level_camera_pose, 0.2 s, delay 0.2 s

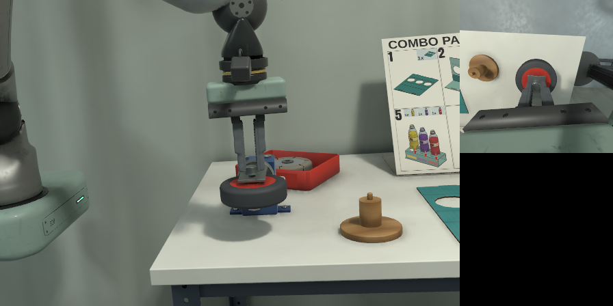R 16 188 778, 0 100 0, -100 0 -2, 16. Camera 304, -2 22 98, 100 8 0
R504547444500600500400500498016

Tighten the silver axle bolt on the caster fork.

R504547444500600500404500528000
